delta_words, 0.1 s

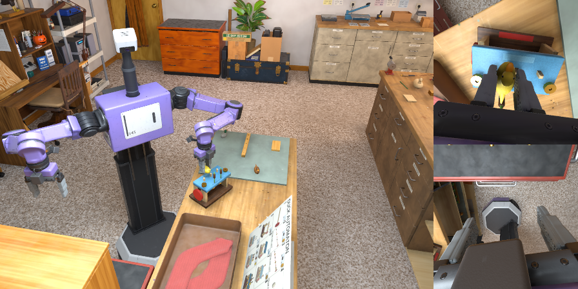R -612 797 877, 0 100 0, -100 0 2, 94. L -63 953 1218, 0 100 1, 71 -1 70, 28. Base. Camera 1130, 0 56 83, 100 1 0

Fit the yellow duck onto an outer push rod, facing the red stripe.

R away 1 L left 9 down 4 near 20 ccw 3 close 28 B500500500
